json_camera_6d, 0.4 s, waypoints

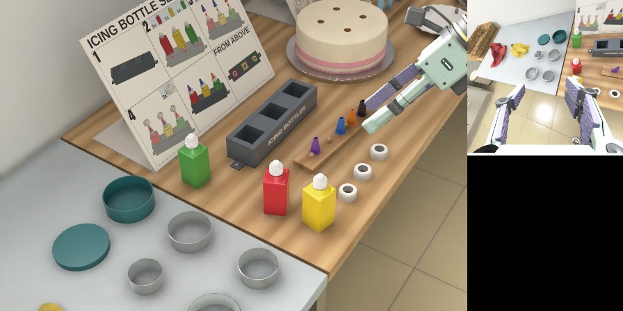R 206 -58 888, -66 59 46, 33 -32 89, 72. Base. Camera 869, -5 -75 -66
{"arm": {"position": [0.206, -0.058, 0.888], "rotation": [-0.675, -0.737, -0.019, 0.328, -0.323, 0.888], "gripper": 0.072}, "base": [0.000, 0.000, 0.000]}

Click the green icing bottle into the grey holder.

{"arm": {"position": [0.085, -0.056, 0.999], "rotation": [-0.687, -0.727, 0.024, 0.499, -0.447, 0.742], "gripper": 0.063}, "base": [0.000, 0.000, 0.000]}
